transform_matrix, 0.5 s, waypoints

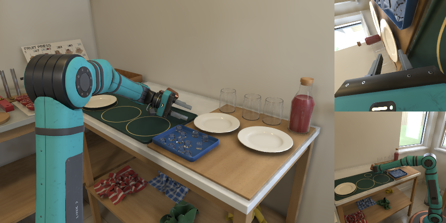R 770 100 62, 36 -87 -34, -13 32 -94, 44. Camera -60 -451 500, 72 57 -40, 61 -79 -4
matrix: -0.924 -0.130 0.361 0.770 -0.383 0.315 -0.868 0.100 -0.001 -0.940 -0.341 0.062; gripper: 0.044

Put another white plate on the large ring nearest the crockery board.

matrix: -0.923 -0.130 0.362 0.788 -0.384 0.315 -0.868 0.059 -0.001 -0.940 -0.341 0.046
